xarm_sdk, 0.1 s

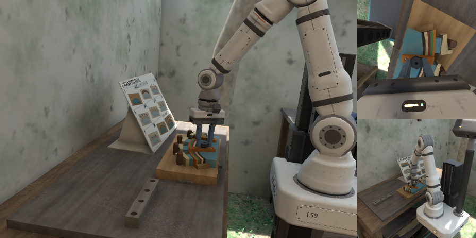R -52 -373 117, 0 0 -100, 50 -86 0, 30. Base. Camera 963 -255 457, -95 -20 -25, -23 97 7
arm.set_servo_cartesian([-52.1, -372.7, 116.6, 179.9, 0.2, 30.2])
arm.set_gripper_position(234)
base.move(0.0, 0.0, 0.0)

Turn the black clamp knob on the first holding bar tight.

arm.set_servo_cartesian([-51.2, -373.2, 116.5, 179.9, 0.2, 3.7])
arm.set_gripper_position(0)
